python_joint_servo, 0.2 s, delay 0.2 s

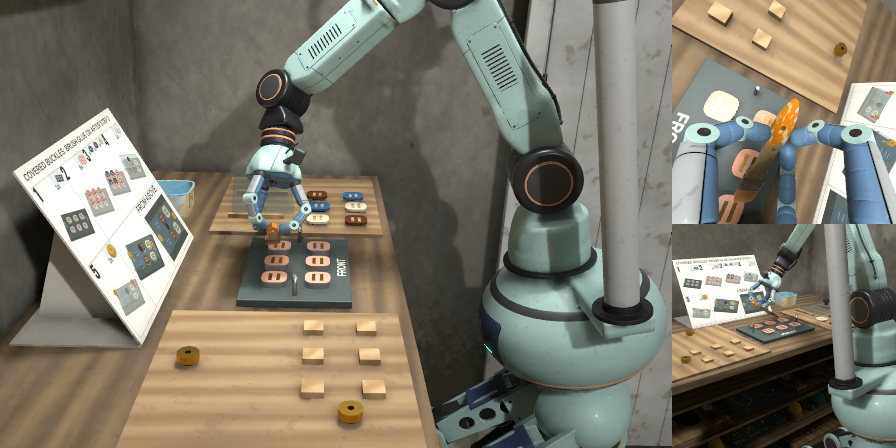R joints 8 13 109 45 56 -35, 446 81 105, 8 57 -82, 100 -6 6, 17, tips 0 -23 132, 14 8 129, -6 8 129. Torso joints 150. Base. Camera 361 1170 539, -3 -93 -36, -100 2 3
arm.servo_j([0.141, 0.229, 1.902, 0.793, 0.985, -0.611])
arm.gripper.move(0.017)
arm.move_thumb(0.000, -0.023, 0.132)
arm.move_index(0.014, 0.008, 0.129)
arm.move_middle(-0.006, 0.008, 0.129)
torso.move(0.150)
base.move(0.000, 0.000, 0.000)

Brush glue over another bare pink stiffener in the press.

arm.servo_j([0.140, 0.219, 1.903, 0.789, 0.990, -0.603])
arm.gripper.move(0.002)
arm.move_thumb(0.000, -0.008, 0.123)
arm.move_index(0.012, -0.002, 0.124)
arm.move_middle(-0.005, -0.007, 0.122)
